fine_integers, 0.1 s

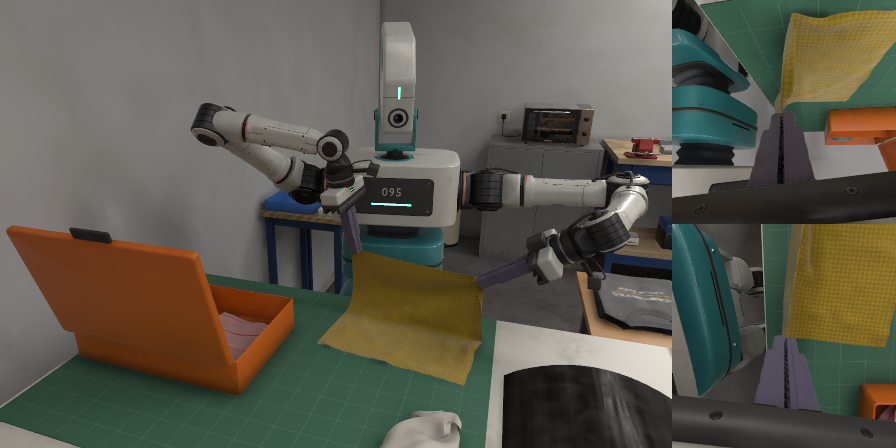R 234 -79 166, -7 18 -98, 94 -32 -13, 2. L 333 216 149, -27 -77 -58, 96 -25 -13, 2. Base. Camera 1318 81 629, -92 -18 -34, -18 98 -1
23414,-7857,16552,-24124,-17003,-701,170,33265,21634,14928,18782,15598,-10797,239,0,0,0

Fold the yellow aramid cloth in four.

24394,-8045,15058,-24460,-17313,-1167,0,34679,21311,14342,18901,15306,-10246,564,-6,-6,-4
